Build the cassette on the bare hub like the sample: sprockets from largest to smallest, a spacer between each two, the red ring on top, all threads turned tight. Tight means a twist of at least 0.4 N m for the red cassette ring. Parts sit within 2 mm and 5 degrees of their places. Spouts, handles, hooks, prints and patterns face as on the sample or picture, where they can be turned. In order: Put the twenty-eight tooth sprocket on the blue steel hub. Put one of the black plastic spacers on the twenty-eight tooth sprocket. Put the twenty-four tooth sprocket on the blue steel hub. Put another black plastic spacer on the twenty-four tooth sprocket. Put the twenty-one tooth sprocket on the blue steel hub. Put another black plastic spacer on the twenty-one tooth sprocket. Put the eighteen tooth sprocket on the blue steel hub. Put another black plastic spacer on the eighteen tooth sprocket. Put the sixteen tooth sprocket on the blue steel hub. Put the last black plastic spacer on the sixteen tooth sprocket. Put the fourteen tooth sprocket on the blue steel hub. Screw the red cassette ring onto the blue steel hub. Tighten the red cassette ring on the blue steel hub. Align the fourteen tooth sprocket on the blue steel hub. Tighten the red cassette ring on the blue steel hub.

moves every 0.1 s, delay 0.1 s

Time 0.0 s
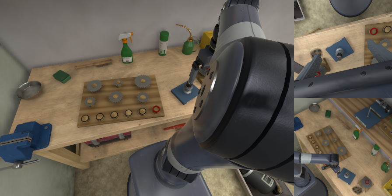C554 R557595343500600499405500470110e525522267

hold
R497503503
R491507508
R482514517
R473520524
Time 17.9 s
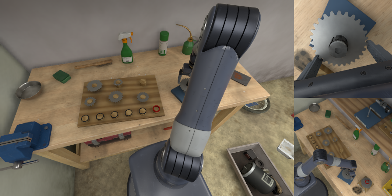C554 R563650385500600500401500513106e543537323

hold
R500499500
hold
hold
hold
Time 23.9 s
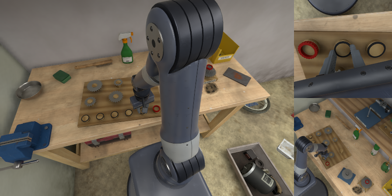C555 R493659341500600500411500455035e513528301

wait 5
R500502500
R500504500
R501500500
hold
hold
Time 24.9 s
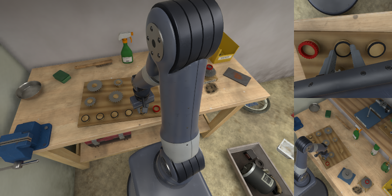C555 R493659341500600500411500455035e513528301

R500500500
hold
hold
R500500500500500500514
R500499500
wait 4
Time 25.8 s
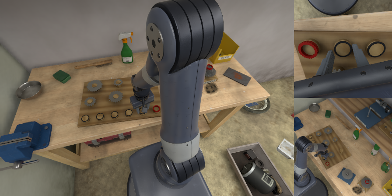C555 R493659341500600500411500455049e513528301

R501500499
R501501498
R501502498501500500484
hold
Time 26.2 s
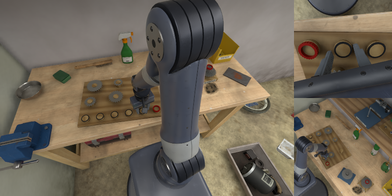C555 R493660340500600500411500455049e513528301

R500501499500500500500
hold
R500500500
R500498500
R500497500
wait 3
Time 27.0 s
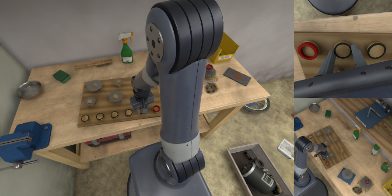C555 R493660340500600500411500454040e513528301

hold
hold
R501498500
hold
hold
R500498499500501499500
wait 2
R501497500501500499500
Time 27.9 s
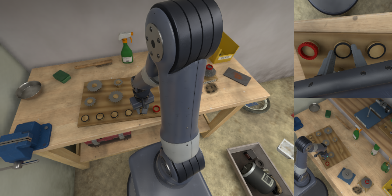C555 R493660340501600500411501455040e512528301

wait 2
R501498500501500499500
hold
R501498500501500498500
R501497500
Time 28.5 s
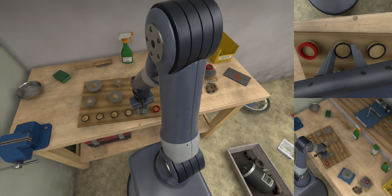C555 R493660340501600501411501454040e512528301

hold
hold
R501498500501501498500
hold
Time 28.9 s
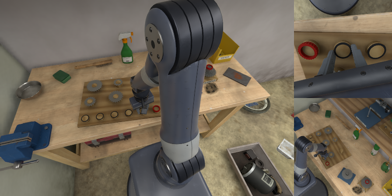C555 R493659340502600501411502454040e512528301

hold
hold
R501498500501501497500
hold
hold
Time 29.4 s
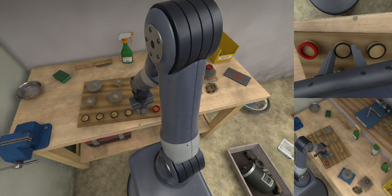C555 R493659340502600501411502455040e512528301

hold
R501498501502500497500
hold
hold
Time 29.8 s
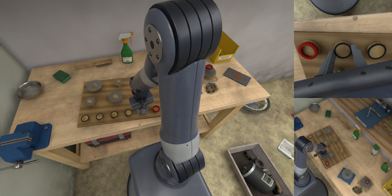C554 R495658343503600501411503455040e514527303

hold
hold
R501497500502501497500
hold
hold
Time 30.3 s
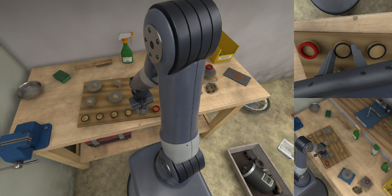C554 R495658343503600502411504456040e514527303

R502498501502500497500
hold
hold
R501498500502501496500
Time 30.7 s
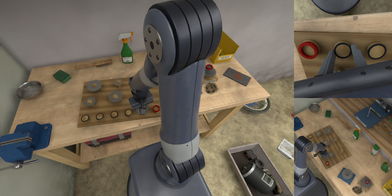C555 R493659340504600502411504454040e512528300

R501497500
R501496500
R501496500
hold
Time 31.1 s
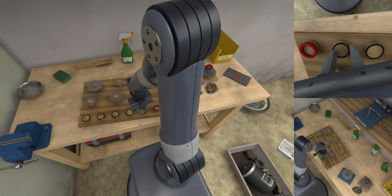C555 R493658340507600504411509455033e512528299

hold
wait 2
R501500500500500500516
hold
hold
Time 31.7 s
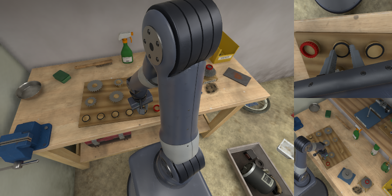C555 R493658340507600504411508455041e511528299

R500499500
R500499500499500502500
R501499499497500506500
R501498499497500507500
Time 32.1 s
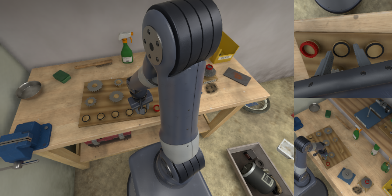C555 R493658340505600503411506455049e513528300

hold
hold
hold
R501500500
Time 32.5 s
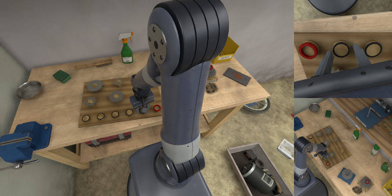C555 R493658340500600501411501455049e513527299

hold
R502500499499500501500
hold
R501500500500500500500
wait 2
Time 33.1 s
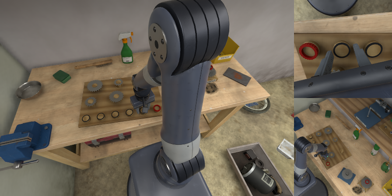C555 R493658340500600500411500455049e514528300

R502504501
R503508502500500500484
R503506502
hold
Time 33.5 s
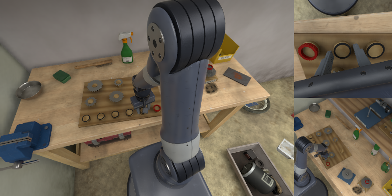C555 R494660341500600500411500455041e513528302

hold
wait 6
R500499500500500499500
hold
hold
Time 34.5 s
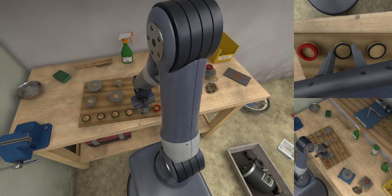C555 R494660341500600500411500455040e513528302

R500499500501500499500
hold
hold
hold
R501499500501500499500
